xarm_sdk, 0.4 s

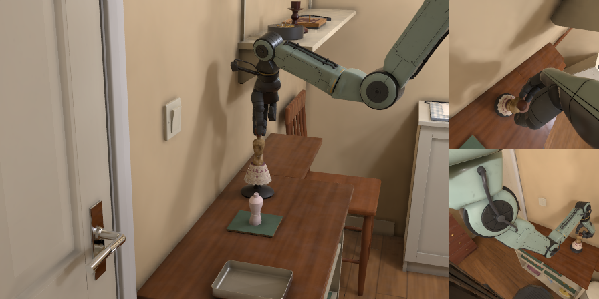R 620 -140 211, -8 33 -94, 21 -92 -34, 38, tips 19 27 149, 31 84 150, 8 85 150, -13 49 79. Camera 219 1504 713, 28 -90 -32, -95 -30 1
arm.set_servo_cartesian([620.4, -140.0, 210.5, -160.0, 0.0, 12.8])
arm.set_gripper_position(283)
arm.move_thumb(18.8, 27.2, 148.9)
arm.move_index(30.7, 84.5, 149.8)
arm.move_middle(8.2, 84.8, 149.8)
arm.move_ring(-13.4, 48.7, 79.2)

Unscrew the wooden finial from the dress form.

arm.set_servo_cartesian([620.4, -139.9, 210.6, -160.0, 0.1, 12.8])
arm.set_gripper_position(110)
arm.move_thumb(19.4, 41.2, 148.9)
arm.move_index(30.7, 72.4, 149.8)
arm.move_middle(8.2, 72.4, 149.9)
arm.move_ring(-13.3, 48.7, 78.8)
